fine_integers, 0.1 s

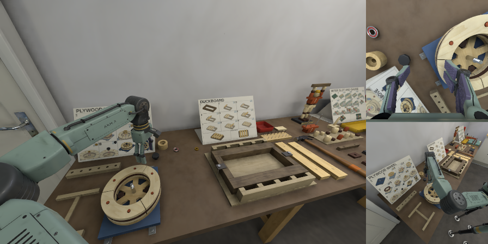R 710 59 114, -1 0 -100, -88 47 1, 78. Base. Camera 245 -19 535, 85 -19 -49, -21 -98 0
70957,5860,11382,16086,-26854,-133,7817,0,0,0

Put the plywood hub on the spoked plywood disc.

75760,3481,11281,16236,-26838,-39,7816,0,12,0
